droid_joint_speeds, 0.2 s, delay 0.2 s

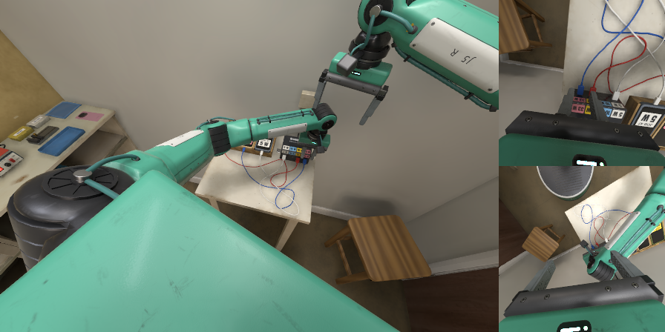R joints 98 7 -80 83 -84 102 -103, 573 67 1212, 0 0 -100, 0 100 0, 110. L joints 58 19 -63 74 57 -93 63, 676 112 896, 1 0 -100, -30 95 -1, 30. Torso joints 727. Camera 118 42 1509, 50 33 -80, 55 -84 0

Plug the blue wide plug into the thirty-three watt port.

[0.00, 0.00, 0.00, 0.01, 0.00, 0.00, 0.01, 0.00, -0.02, 0.09, 0.15, 0.60, 0.06, -0.43, 0.33, 0.46, 0.000]
